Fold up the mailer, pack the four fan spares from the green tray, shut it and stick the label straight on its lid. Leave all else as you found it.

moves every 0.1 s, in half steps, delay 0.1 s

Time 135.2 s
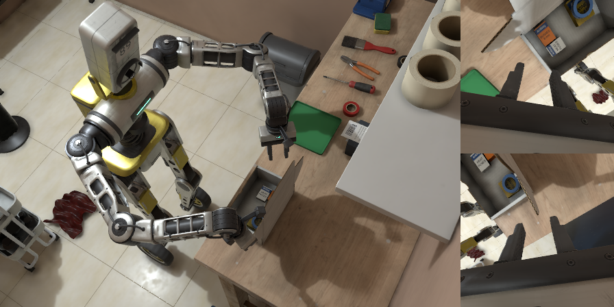C559 R484835378520597516562500421039e403801374 L512841448501597477400499494041e495808528

R510500517 L554478491496528498500
R509500511 L551490476
R505500507 L546498474
R501500504 L526502483
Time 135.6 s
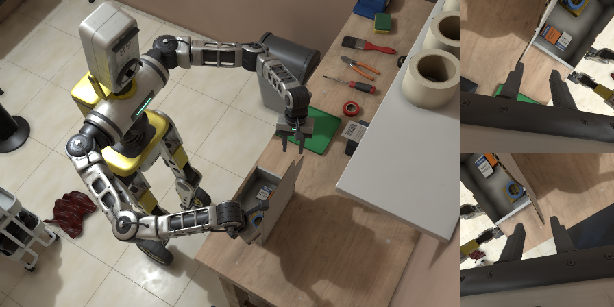C559 R486835382520597516562500421039e406801375 L523834448494597475402500521041e495804523

L509500495
R500500502
L500500500500500500500
hold
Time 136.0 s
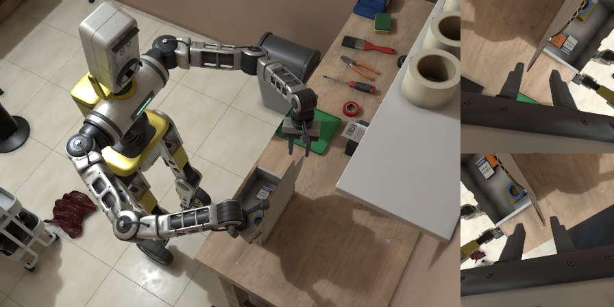C559 R486835382520597516562500421039e406801375 L527834446495597475402500520041e494803519

hold
R505524505 L499524494
R511546507 L498546488e499518496
R513552510 L498552486e498516498
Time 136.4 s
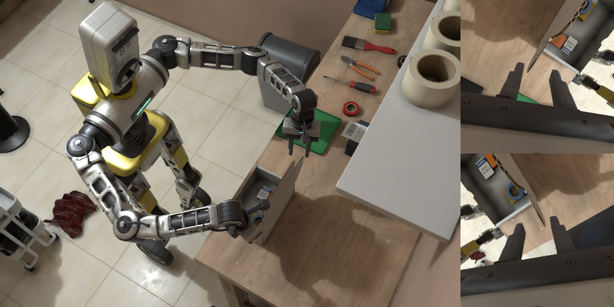C559 R487837383520597516562500421039e406802375 L526836445495597475402500521041e494804519

R509544509500502500485 L495544489500500500484
R501528508 L490528499500498500500
R495510507498504500473 L488510502500496500475
R491502507498506498500 L485502506500494500500
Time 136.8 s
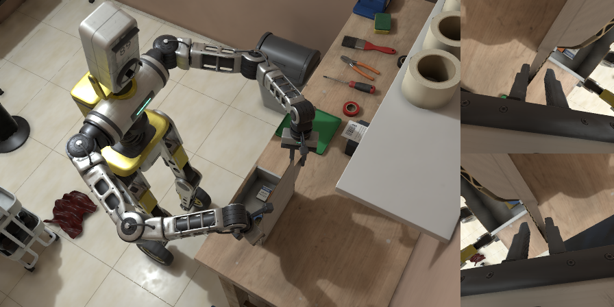C559 R488846385520597516561501421025e407807376 L525846443495597475402500520025e494807519

R489502511500514498489 L483502506498486500488
R485502520502544498500 L475502507496454499500
R481506526502576496500 L467506506496422499500
R484506532503590494500 L464506501494408499500
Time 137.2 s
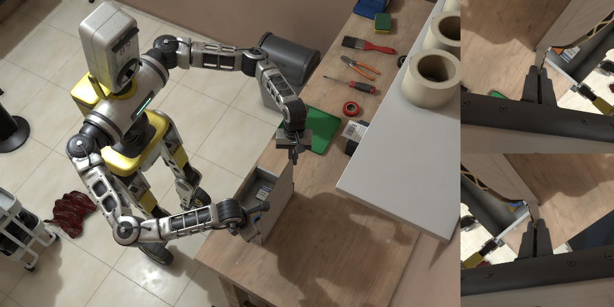C559 R486846388524596512547499412002e403808374 L521846444500596473400501503002e494809524

R490508533503594494500 L467508494492406501500
R500508530503594494500 L472508486492406499500
R504508529503590492500e528502518 L476508483494410499500
R501512526498570488500 L477512489489432493500
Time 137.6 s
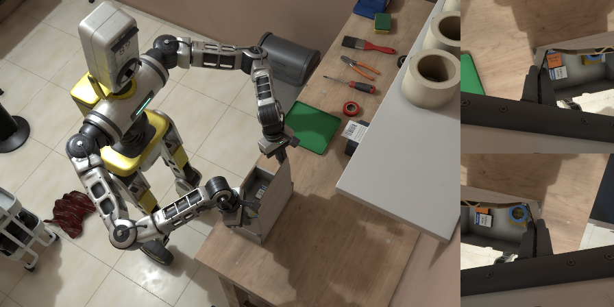C559 R484847394532594491478498402002e401811373 L514847443522594476423502437002e494812526

R493518521492546481500 L478518497486456484500
R481528520483524472500 L475528509483478474500e497522524
R471536521476508467500 L472538517480492463500
R469544518472500466500 L471546519479498461500
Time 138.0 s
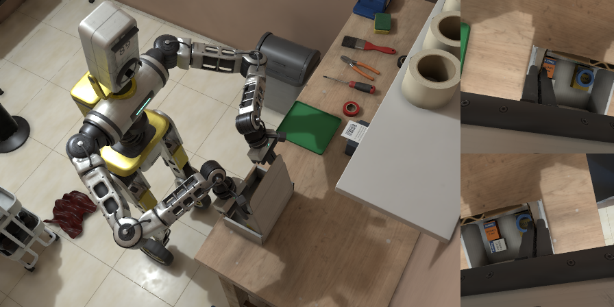C559 R482849399542586472443501418002e401814374 L509849442544586475451500413002e493816526

R472550517472500466500 L473550519481500461500
R478554515472500466500 L478554515481500459500
R482556512472500466500e484548512 L482556512481500459500
R487556508474502468500e494544517 L487556508483498462500
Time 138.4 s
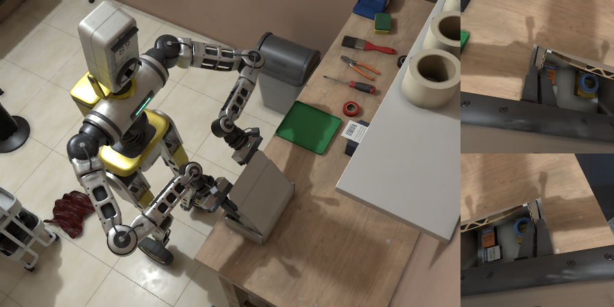C559 R476857403566560455443502418002e393824373 L503857446570560461452499412002e490826535

R491550507475502475510 L491550505486498468510
R496534503485502488506 L496534501494500481506
R500512500494502499503 L500516500502498496513
R500502500 L500502500
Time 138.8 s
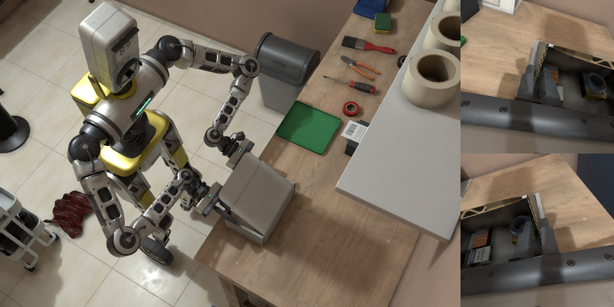C559 R474867405577536447443501418013e391833376 L500866448581535454451499413007e486835538

R498500502 L498500502502500500500
R485492510500500500500 L483494510e502496500
R469484522 L467486520e500498502
R460482527 L461482523e498502504
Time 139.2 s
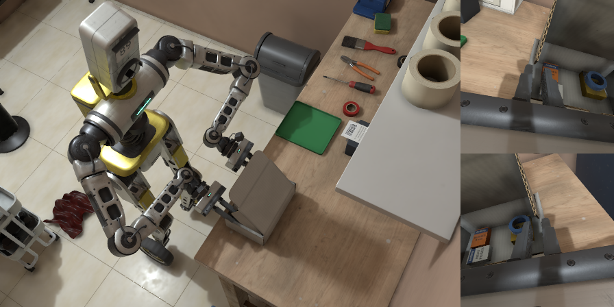C559 R472866406577536447443500418016e391833376 L498866448581536455451500413015e486835537

R463484521504500501500 L463484523499500504500e497502508
R476488501526498501500 L487486521489500527500e503486537
R488492482550498504500 L514490518479502552500e505466571
R493492473564500506500 L524490519476502565500e503448587
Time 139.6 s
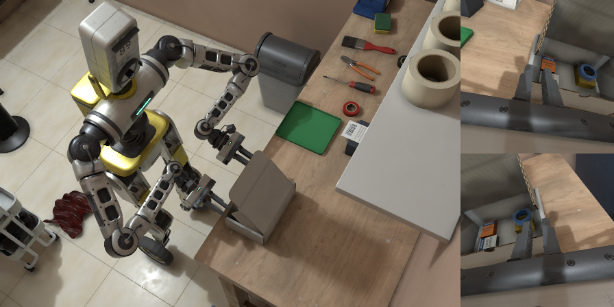C559 R465863410577541451444507418016e387832374 L492862453578541453452492413015e486834541

R493490473567500509500 L524490521477498572500e501440587
R491490473569504513500 L521488523480494574500
R489488472568506517500 L521488523486490575500
R491486473568508521500 L520490519490488575500
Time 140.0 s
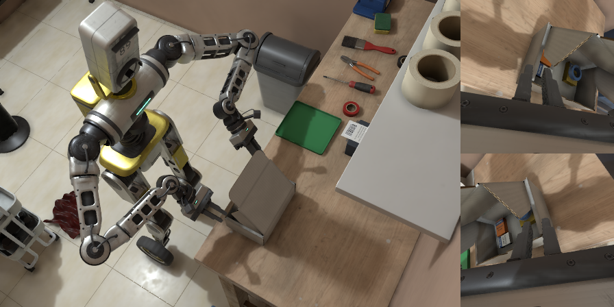C559 R463861404573565477441542431016e371823366 L497860458549567445468455417015e486822559

R493484477565510524503 L519492512497492570511
R496482485564510520500 L518496504509520539500
R501478494563506512506 L514500498516552502512
R504476499563500500500 L511506493519574478500
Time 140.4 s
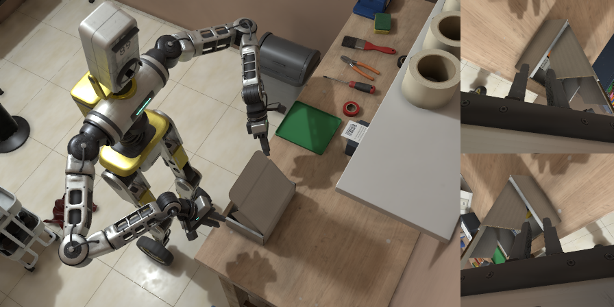C559 R462857399561579509429559462019e363814363 L502858461515582445491445417026e486815563

R508474503562496490506 L511508491518586466513
R511472505562496486500 L512510487517592464500
R513468508562494488507 L514512486512592465513e517490458
R513466508562490490500 L514512486510594469500e515494458
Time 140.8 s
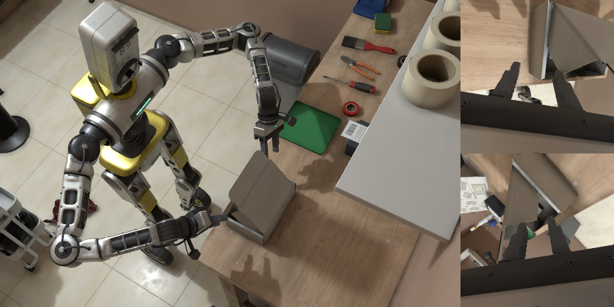C559 R463851399564563544432573493031e357816364 L505859459501588452433465435052e489814556

R513464508562488490506 L514512484508596471513e514498451
R511462507562486492500 L514512482504596472500
R511462507561484496506 L514510484499594474512
R511462505559482497500e545556524 L512510485497592477500
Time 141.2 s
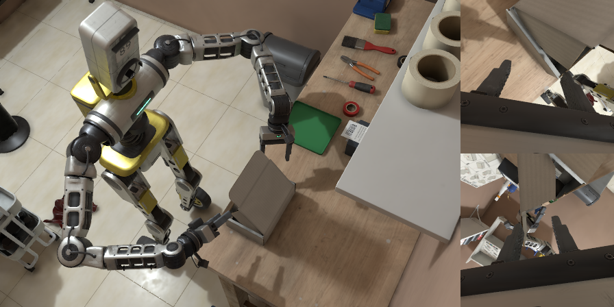C559 R466843400562530572437574523044e360824366 L508862455488591461401486497078e492813546

R508466503553480497500e549560530 L512510485496584481500
R504482502533488498500e531540522 L507506491498552488500
R502494502
hold
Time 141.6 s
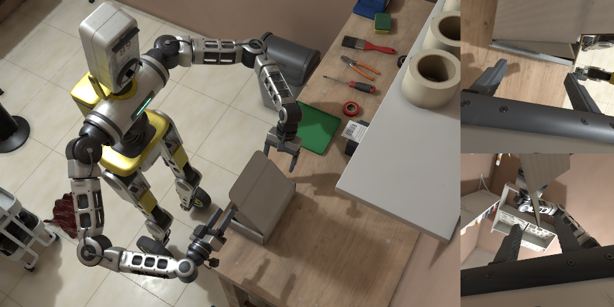C559 R468836400553500585434563541050e369835371 L510864452480593468415499552090e494814537

L500500500500500500500
hold
hold
R510500517500498500495e511512507 L496512487
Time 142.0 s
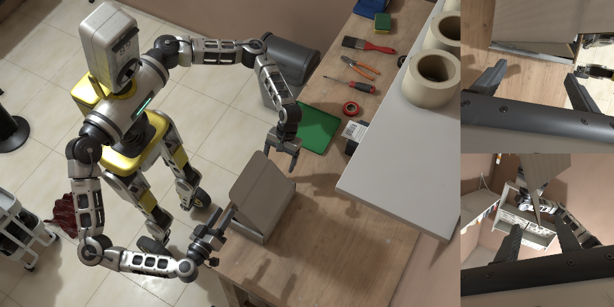C559 R468836400553500585434563541050e369835371 L510864452480593468415500553090e494814537

R522502535498498498490e520522515 L489526476500498500500
R529502542e524520515 L491530479
R527500540498500498460 L495526489
R519500527498500498460 L499524496
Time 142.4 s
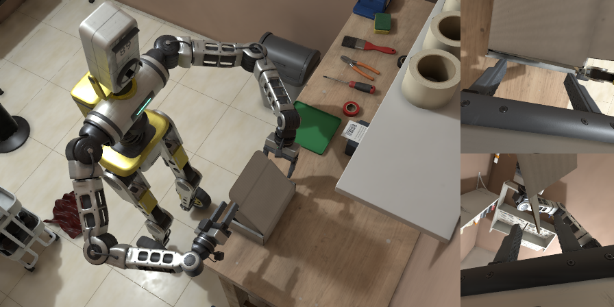C559 R472836406552500585434564540050e372838374 L509868449480593468415500552090e493816534

R509502511500500498460 L498522500
R502502500500500500482 L498520502
hold
hold
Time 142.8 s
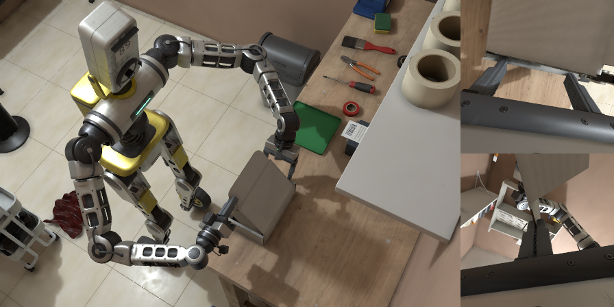C559 R474836410552500585435565540002e375840375 L509870448480592467415500552089e493817533

R500504498497500496500
R491516505483500476500
R481528510470500454500
R476538513461500439500
